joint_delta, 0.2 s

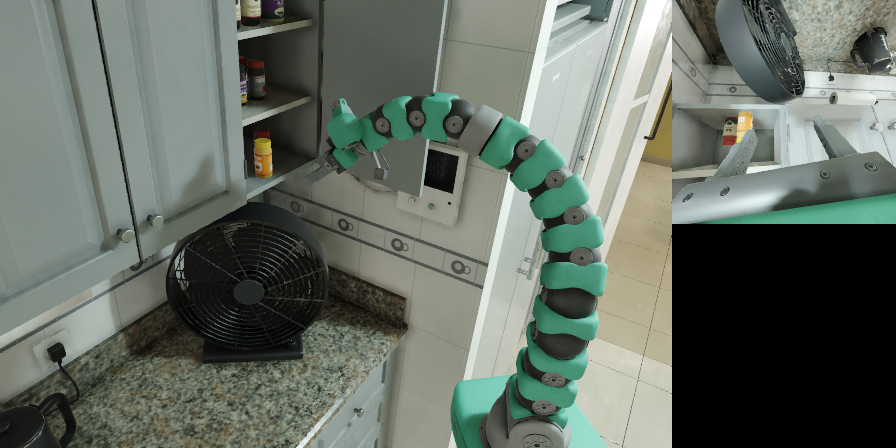R joints 24 0 16 17 -33 20 -12, 419 -428 1553, 62 -42 -66, 46 88 -12, 78. Torso joints 482. Camera 593 637 2040, -18 -85 -50, -98 19 4

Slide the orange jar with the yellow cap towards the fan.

R510512518489492477482499
